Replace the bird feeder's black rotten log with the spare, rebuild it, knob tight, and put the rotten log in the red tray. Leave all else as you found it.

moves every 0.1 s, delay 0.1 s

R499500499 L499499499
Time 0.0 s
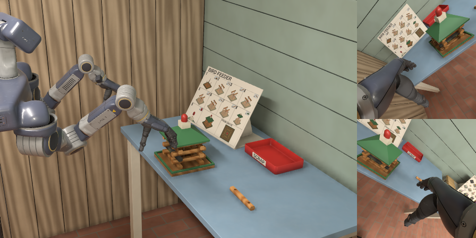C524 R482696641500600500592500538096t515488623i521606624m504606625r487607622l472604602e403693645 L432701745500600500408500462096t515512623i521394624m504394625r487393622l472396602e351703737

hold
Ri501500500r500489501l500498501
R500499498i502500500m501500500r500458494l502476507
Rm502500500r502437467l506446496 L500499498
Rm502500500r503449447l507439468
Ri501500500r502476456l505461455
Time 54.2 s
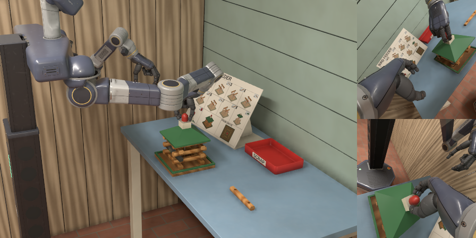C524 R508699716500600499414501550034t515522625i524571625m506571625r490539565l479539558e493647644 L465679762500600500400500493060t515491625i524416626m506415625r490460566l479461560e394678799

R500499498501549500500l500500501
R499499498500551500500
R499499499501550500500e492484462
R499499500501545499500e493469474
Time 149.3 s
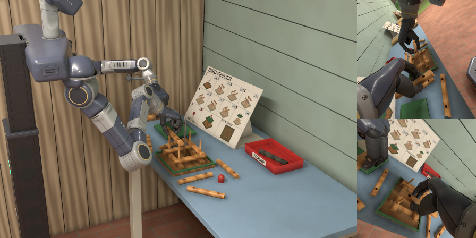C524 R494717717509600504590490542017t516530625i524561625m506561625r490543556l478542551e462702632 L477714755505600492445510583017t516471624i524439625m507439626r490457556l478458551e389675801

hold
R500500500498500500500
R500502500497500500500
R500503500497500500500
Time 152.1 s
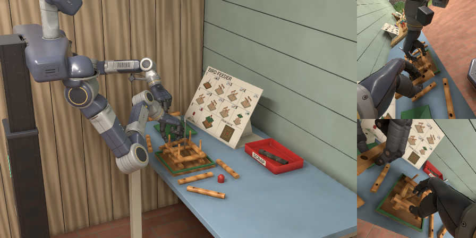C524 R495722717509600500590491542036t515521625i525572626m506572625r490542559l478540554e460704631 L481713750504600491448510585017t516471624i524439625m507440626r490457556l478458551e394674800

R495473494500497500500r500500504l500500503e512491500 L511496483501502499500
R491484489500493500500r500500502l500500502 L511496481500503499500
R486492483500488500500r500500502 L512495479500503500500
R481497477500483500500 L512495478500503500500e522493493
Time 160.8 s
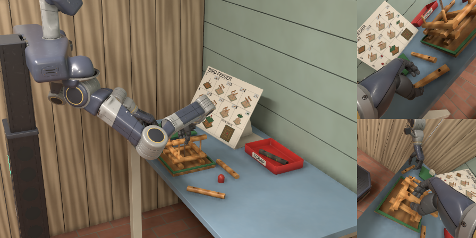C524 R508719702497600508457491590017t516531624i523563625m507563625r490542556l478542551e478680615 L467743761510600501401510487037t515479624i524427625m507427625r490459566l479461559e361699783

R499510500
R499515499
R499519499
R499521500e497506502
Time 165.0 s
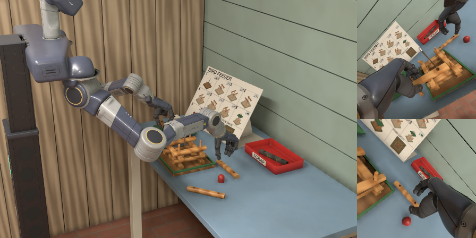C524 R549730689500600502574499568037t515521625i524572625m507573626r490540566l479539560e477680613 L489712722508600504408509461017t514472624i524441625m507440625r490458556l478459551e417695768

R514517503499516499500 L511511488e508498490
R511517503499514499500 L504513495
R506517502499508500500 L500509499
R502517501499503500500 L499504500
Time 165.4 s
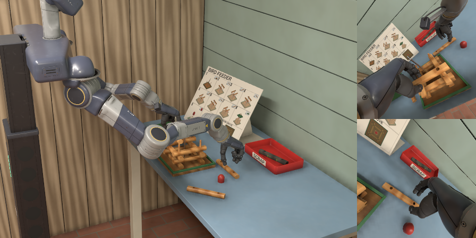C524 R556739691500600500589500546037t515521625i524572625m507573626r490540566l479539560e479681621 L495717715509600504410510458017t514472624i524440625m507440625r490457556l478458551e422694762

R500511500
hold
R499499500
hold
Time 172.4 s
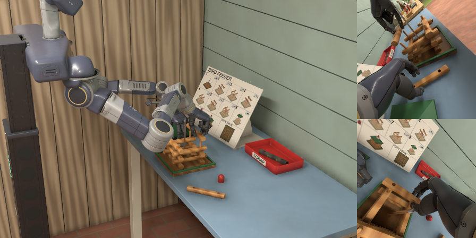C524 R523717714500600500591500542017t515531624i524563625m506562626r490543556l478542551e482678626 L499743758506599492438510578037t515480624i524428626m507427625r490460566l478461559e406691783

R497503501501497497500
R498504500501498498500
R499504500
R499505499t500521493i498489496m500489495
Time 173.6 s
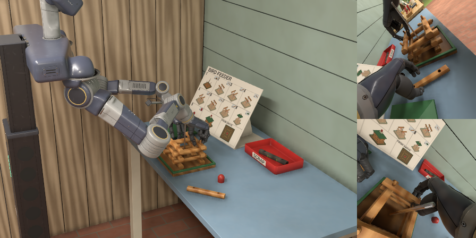C524 R523728715503600502590497544017t515531624i524562625m507562625r490543556l478542551e479683625 L499743758506599492438510578037t515480624i524428625m507427625r490460566l478461559e406691783

Rt500511497i499495498m499494498 L499506500t500495500i499506500m500505500
Rt500499500i500499500m500499500 L499512500e502500498
Rt500498500i500501500m500501500 L499512499t500495500i500506500m500505500e502500498
R499499500t500497500i500503500m500503500 L499510499t500496500i500506500m500505500
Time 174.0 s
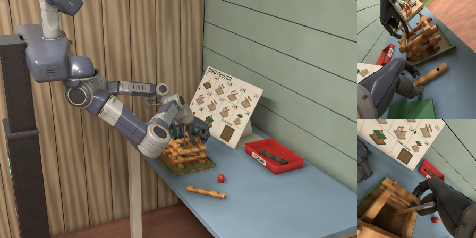C524 R523728715503600501590497544020t515529625i524564625m507563626r490543556l478542551e479683625 L499747758506599492438510578027t515475624i523434626m507432625r490460566l478461559e406692783

R499492500t500497500i500504500m500504500 L499506499t500496500i500506500m500505500
R499482499t500493500i500508500m500509500r500499502l500499501 L499502499t500496500i500506500m500505500
R499471499t500493500r501496504l500500503 L499500499501500499500t500496500i500506500m500505500
R500464498t500495500r500499505l501498504e510483501 Lt499500500i500501500m500505500
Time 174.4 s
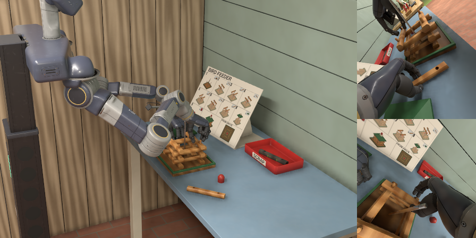C524 R523721715503600502590497544034t515523625i524571625m507571626r490542558l478541552e481680625 L499748758506600492438510578020t515473625i524439626m507438625r490460566l478461559e406692782

R500468494500499500500m499502500r500499503l501498506 L499501499500500500500i500500499m500503500
R501478487500497500500r500501505 Lt500490498i499506498m499503498r500500499
R503492476500493500500l500499504 Lt501482495i498511497m499506497r500500497l500500497
R505502466501488499500 Lt502476492i498513496m499509495l501500497
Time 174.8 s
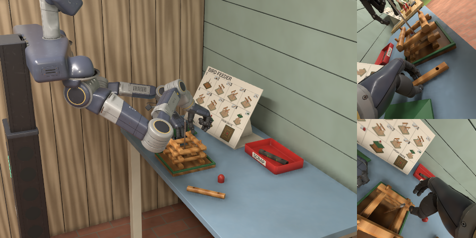C524 R523711709503600502587496549037t515521625i524572625m506573626r490541563l478539558e481677619 L499749758506600492438510578018t515472625i524440626m506439625r490460565l478461559e406692782

R505511457501485499500r500500502e477507456 Lr500500497
R506516451501484499500e472505454 L499499499t502477493i498513496m500510496r500500497l501499498
R507517449502484499500r500499501e470503457 L499492499l501499498
R506518449502484499500r500499501 L499483499r500500497l500500498
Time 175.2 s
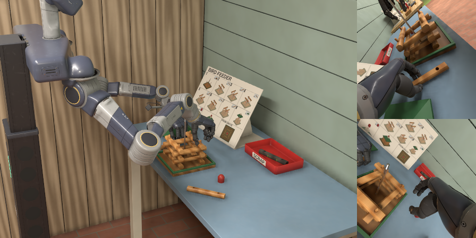C524 R527717689504600505573494568037t515521625i524572625m506573626r490541565l478539559e470679599 L499748758506600492438510578017t515471624i524440626m507439625r490460561l479460555e406692782

R506518449501484499500 L500471497500501500500r500500497l500500498
R506517450500484499500 L501462492500503500500
R507517450501483499500 L504456486500505500500t503477492r500499498l500499498e512483508
R507518450501483499500 L505454481500507500500e516480507
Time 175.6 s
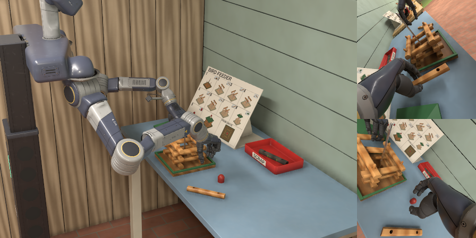C524 R529724669504600507557492582037t515520625i524572625m506573626r490540566l478539559e460680590 L500735755506600492440510580017t514472624i524441626m507439625r490460559l479460553e407689785

R506519455501484499500 L505454478500507500500e519479504
R504520463501486499500 L505456477499507500500r499499499l500499499e520479501
R502523475500491499500 L506464476499507500500
R501526486 L506474475500506500500
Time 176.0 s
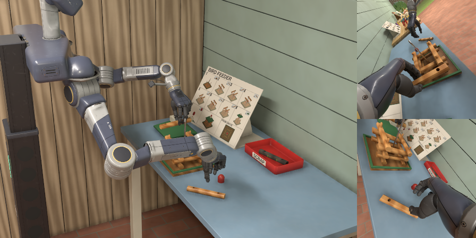C524 R533733651504599510538490592037t515520625i524572625m506573626r490540566l478539559e454682587 L503715745505600492449510585016t515471624i524440626m507439625r490459557l478459552e414680787

R499524495 L507486471500506500500t504477493i497513495m499510495r500499499l500500499
R499518499 L508496468499506500500
R499510500 L506505474499504500500
L503511484500502500500
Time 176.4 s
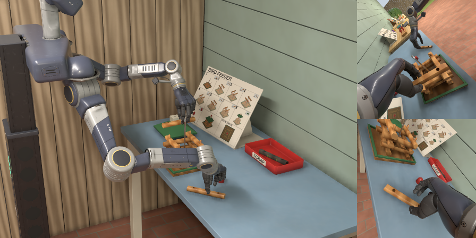C524 R533743649503600509537490592037t515520625i524572625m506573626r490540566l478539559e453687590 L507711732504599491457510590017t515472625i524441626m507440625r490458556l478458551e423676782

L500515493
L499514498
L499508501
R499499501500499500500
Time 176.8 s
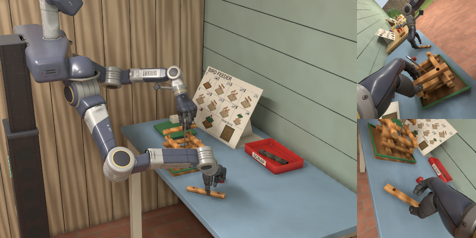C524 R533743649504600509537490592037t515520625i524572625m506573626r490540566l478539559e453687590 L508717729504600491458510590017t515472625i523441626m507440625r490458556l478458551e424678779

hold
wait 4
R498499501 L498499501
hold
hold
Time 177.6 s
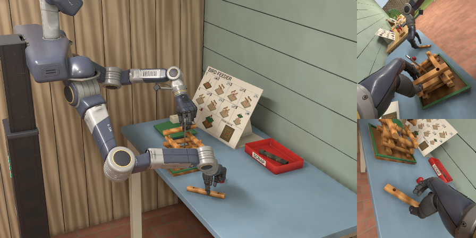C524 R533743649503600509536490593037t515520625i524572625m506573626r490540566l478539559e453687590 L508717730504600491458510590017t515472625i523441626m507440625r490458556l478458551e424679779

hold
L499500500500500501500
L499500499501500502500
L499500499501499503500
L499500499501499503500
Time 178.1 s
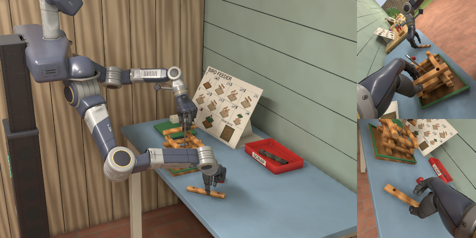C524 R533743649503600509536490593037t515520625i524572625m506573626r490540566l478539559e453687590 L508717729501600492457508590017t515472625i523441626m507440625r490458556l478458551e425678778

L499502499500500502500
L498504500m499508496r500499500
L498505501e500499500
L499505501
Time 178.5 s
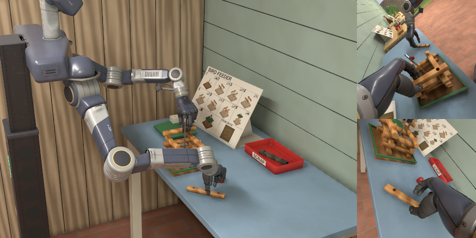C524 R533743649503600509536490593037t515520625i524572625m506573626r490540566l478539559e453687590 L507719729499600492457507590017t515472625i523441626m506440625r490457556l478458551e426678778

L499505500
L498506500
L498505501
L499504501
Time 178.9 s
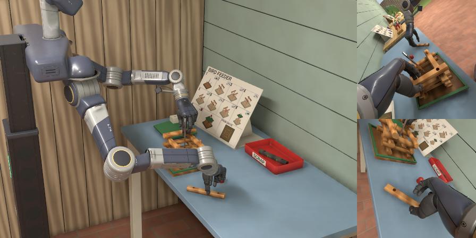C524 R533743649503600509536490593037t515520625i524572625m506573626r490540566l478539559e453687590 L507722729499600492457507590017t515472625i523440626m506440625r490457556l478458551e426678777

L499502500
hold
hold
hold
R500505500500501499500t500506500i500496500m500494500 Lt502488497i499507498m500504499
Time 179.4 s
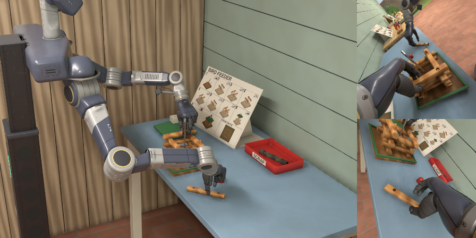C524 R533743649503600509536490593037t515520625i524572625m506573626r490540566l478539559e453687590 L508723729499600492457507590017t515472625i523440626m506440625r490457556l478458551e425678777

R500511500 Lt499500500i500501500m500501500
R500512501500501500500i500496500m500494500 Lt500501500i500498500m500498500
R500510501t500505500i500496500m500494499e503501503 L498498501t500502500i500497500m500497500
R499506501t500505500i500496500m500494500 L498492501t500503500i500496500m500496500
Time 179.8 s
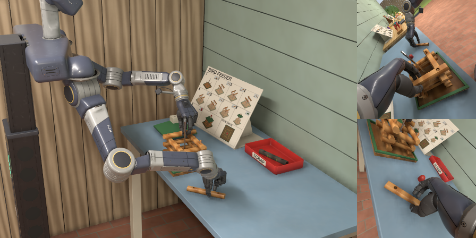C524 R533748649504599509537490592026t515526625i524568625m506567626r490540566l478539559e453689592 L508722729499600492457507590020t515474625i524439626m506438625r490457556l478458551e425678777

Rt500505500i500495500m500494500 L498483501t500507499i500490499m500492500r500501502l500501501
Rt500505500i500495500m500498500 L498476504t500513499i500483499m500485500r500502504l501503503
Rt500500499i500495500m500500499 L498473508500499500500t500514499i500481499m500482500r500501503l501502505
Rt500503499i500499500m500497499 L498479511500494500500t500510500i500487500r500501506
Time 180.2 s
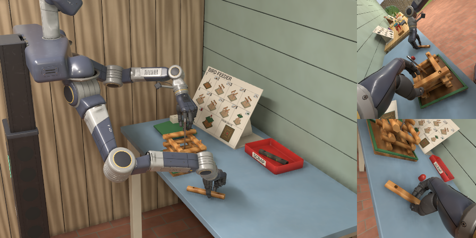C524 R533748649504600509537490592020t515528625i524563626m506563626r490540566l478539559e453688592 L507713731499600492456507590048t515486624i524422625m506423625r490459559l479461554e426675779

Rt501511497i499497499m500493498r500500499l501500499 L497488513501489500500t500504500i500495500l500500502e491496513
Rt502520495i499494498m500490497r500500497l501501497 L496495518501485501500i500499500r500501505l500499503
Rt502525492i498491496m499489495 L496498523501483501500r500500502
Rm499489495r500500497l501500497 L495501525500482500500r500500502l500500503
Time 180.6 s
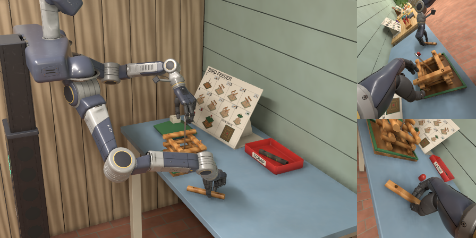C524 R533749649504600509537490592017t515530625i524562625m507562626r490540564l479539557e453688592 L506710737500600493441506581058t515490624i524417625m506417625r490460565l478460557e422675784

R499499501i499490497m499488495r500500497l500500498 L495502526500482500500
R499492501l500500498 L495502527501482501500
R498482502r500500497l500500498 L495502527501482501500l501500501
R497471505500499500500 L494502526501482501500e484502510
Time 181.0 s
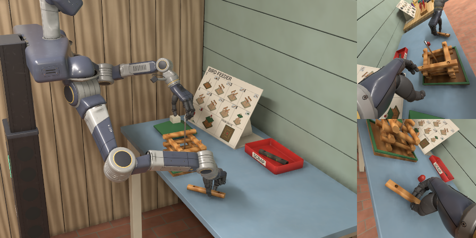C524 R533745649504600509537490592017t515530624i524562625m506562626r490540560l479539554e453687591 L505711750501600494419504559058t515490624i524417625m506417625r490459566l478461559e412678790

R496465511500497500500r500501497l500501498 L494502526501482501500e485501509
R493466522500492500500 L495502526501482500500e486501507
R490471533500485500500 L495502526501482500500
R489474541500482500500r499501498l500501499e526486511 L495502527501482501500
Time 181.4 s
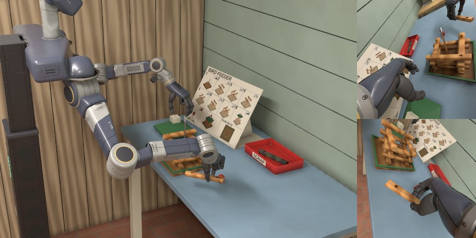C524 R530731658503600509525490596017t515530624i524562625m506561626r490541558l479540552e458682590 L502712761502600496406503534058t515490624i524417625m506417625r490459566l479461560e405679793

R488475545500481500500e529486515 L495502527501482501500
R487476546500481500500e529487519 L495502526501482501500
R487476546501482500500e529487523 L495502526501482501500
R488475546501482500500r500502499l500501499e530485527 L495502526501482500500
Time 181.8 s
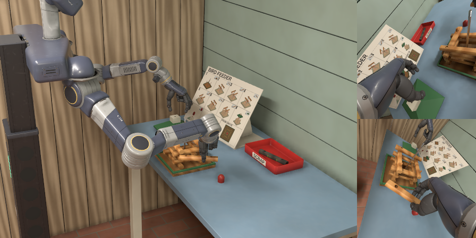C524 R525721678500600510497490599017t515530624i524562625m506561626r490542556l478541552e471676598 L501713773501600497400501507058t515490624i524417625m506417625r490459566l479461560e400680795

R487475546500481500500e530485532 L495502526501482500500
R487476546500481500500e528484535 L495502526502482501500
R488478544500482500500e525484537 L495502525502482501500
R490485535501485500500e519489534 L495504523501482501500
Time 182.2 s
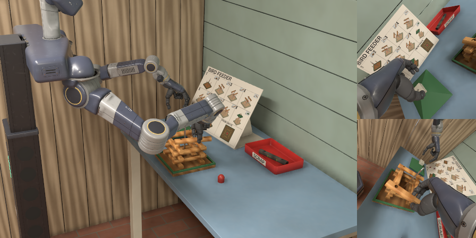C524 R520711698497600509469491595017t515530624i524562625m506561626r490543556l478542551e483669612 L499714785501600499402500479058t515490624i524417625m506417625r490459566l479461560e398681796

R492495525501488500500 L496507520501483500500
R495506515500493500500 L497512515501488500500
R497515509 L497517511501493501500
R498518504 L498518507
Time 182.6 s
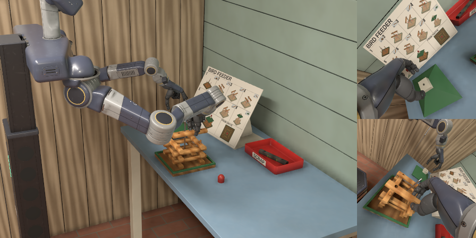C524 R518711706496600509458490590017t515530624i524562625m506561626r490543556l478542551e486668620 L498719792500600500408500462058t515490624i524417625m506417625r490459566l479461560e397682795

R499516500 L499517503500499500500
R499509499 L499510500
hold
hold
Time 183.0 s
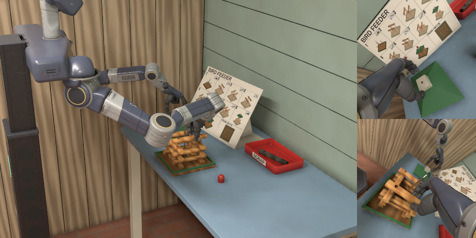C524 R518717707496600509458490590017t515530624i524562625m506561626r490543556l478542551e485671621 L498725793500600500408500460058t515490624i524417625m506417625r490459566l479461560e396685793

hold
hold
R499500499
Rt501522492i498490496m500489495 L500499499
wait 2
L499500499
hold
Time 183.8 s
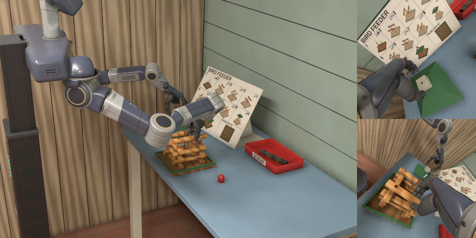C524 R518717707496600509458490590017t515530624i523562625m506562626r490543556l478542551e485671621 L498725793500600500408500460058t515490624i524417625m506417625r490459566l479461560e396685793

R499500499500499500500
R499501499500498499500
R499502499500498498500
R499504500
R499505500
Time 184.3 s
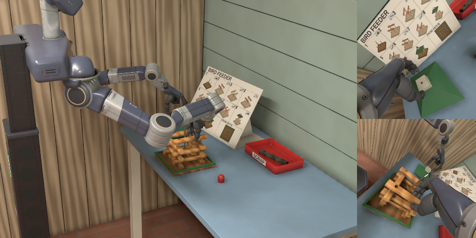C524 R518718707498600509456491589017t515530624i523562625m506562626r490543556l478542551e485671622 L498725793500600500408500460058t515490624i524417625m506417625r490459566l479461560e396685793

R499505500
R499505499
R499505499
R499505500
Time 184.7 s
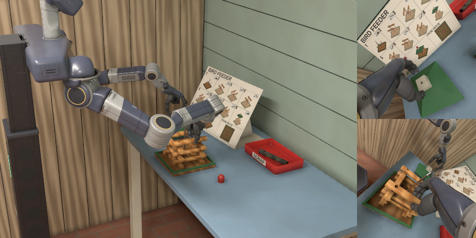C524 R518721707497600509456491589017t515530624i523562625m506562626r490543556l478542551e484672622 L498725793500600500408500460058t515490624i524417625m506417625r490459566l479461560e396685793

R498505500e501499502
hold
R499501499
R499500499
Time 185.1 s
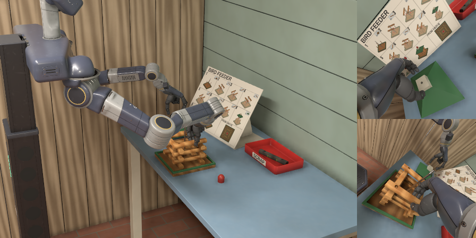C524 R518723707497600509456491589017t515530624i523562625m506562626r490543556l478542551e484673622 L498725793500600500408500460058t515490624i524417625m506417625r490459566l479461560e396685793

hold
hold
Rt500511497i499495499m500494498 L499505500t500494500i500505500m500505500
Rt499500500i500499500m500499500 L498511500501499500500
